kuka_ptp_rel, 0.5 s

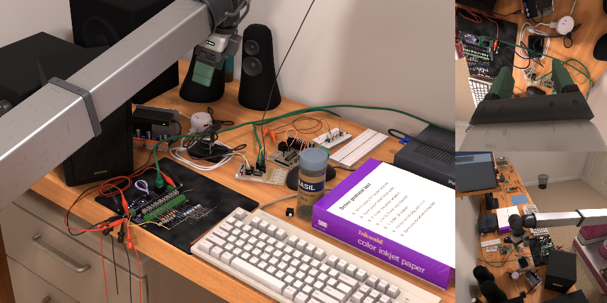R joints 89 101 293 288 13 -106 72, -4 -1084 963, 22 9 -97, 37 -93 0, 70. Camera -924 -2 1661, 53 -66 -53, -78 -63 1

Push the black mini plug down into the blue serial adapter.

END
